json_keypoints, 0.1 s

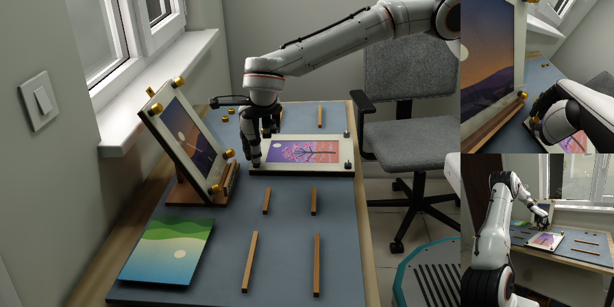R 728 63 67, 1 1 -100, 17 -98 -1, 12, tips 18 51 176, 33 81 177, 9 87 177, -14 58 84, -31 58 76. Base. Camera 648 1109 632, 12 -88 -47, -99 -8 -10
{"arm": {"points": [726.7, 61.2, 187.0, 725.0, 78.4, 67.2, 730.5, 47.3, 66.8], "thumb": [18.2, 51.0, 175.5], "index": [33.5, 81.1, 177.0], "middle": [9.0, 86.6, 177.2], "ring": [-13.9, 57.9, 83.8], "little": [-30.6, 58.2, 75.8]}, "base": [0.0, 0.0, 0.000]}

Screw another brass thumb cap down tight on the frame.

{"arm": {"points": [725.0, 61.0, 180.8, 726.2, 73.6, 61.1, 725.1, 53.7, 60.6], "thumb": [24.6, 76.5, 165.9], "index": [31.5, 70.4, 173.1], "middle": [8.0, 73.3, 171.3], "ring": [-14.0, 58.8, 80.9], "little": [-30.2, 58.8, 73.7]}}
